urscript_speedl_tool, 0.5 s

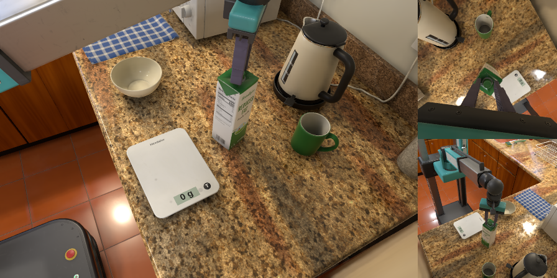R 88 420 488, 0 100 0, -31 0 -95, 38. Camera 660, 4 81 59, 100 -5 0

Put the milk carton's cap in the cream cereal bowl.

speedl(in_tool([0.000, 0.000, -0.001, -0.02, 0.00, 1.65]), a=5)
rq_move(180)
